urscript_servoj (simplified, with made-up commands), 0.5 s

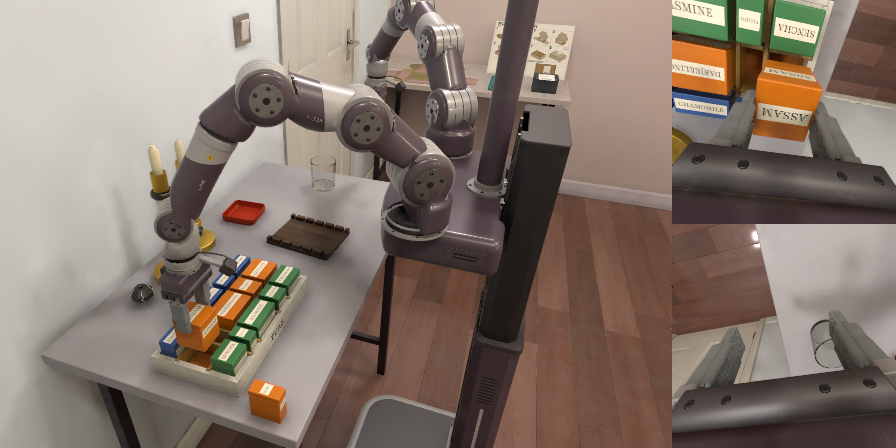R joints 51 33 23 76 0 47 -51, 353 -546 239, 0 0 -100, 0 100 0, 94. L joints 31 47 13 89 0 31 -31, 440 414 150, 0 0 -100, -1 100 0, 57. Torso joints 913. Base. Camera -69 995 813, 29 -80 -53, -94 -35 1
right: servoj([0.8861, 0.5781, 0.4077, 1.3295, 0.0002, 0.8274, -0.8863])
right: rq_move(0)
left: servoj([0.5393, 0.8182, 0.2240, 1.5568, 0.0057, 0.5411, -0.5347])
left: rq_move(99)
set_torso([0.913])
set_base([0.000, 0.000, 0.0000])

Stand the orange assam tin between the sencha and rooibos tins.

left: servoj([0.5400, 0.9489, 0.2602, 1.4806, 0.0176, 0.4442, -0.5464])
left: rq_move(126)
set_base([0.000, 0.000, -0.0002])
